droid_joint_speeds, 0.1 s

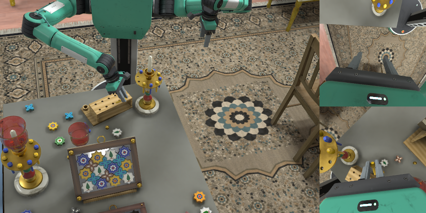R joints 107 21 -108 92 -71 53 -7, 623 40 1020, 12 41 -90, 96 -29 0, 16. L joints 137 66 -102 104 -63 115 -40, 457 401 1260, 1 0 -100, -99 -14 -1, 65. Torso joints 608. Base. Camera 1793 105 2298, -66 6 -75, 1 100 7

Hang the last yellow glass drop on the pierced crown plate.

[-0.15, 0.21, 0.31, 0.27, 0.01, -0.43, -0.24, 1.00, 0.00, 0.00, 0.00, 0.00, 0.00, 0.00, 0.00, 0.41, 0.000, 0.000, 0.000, 0.00]
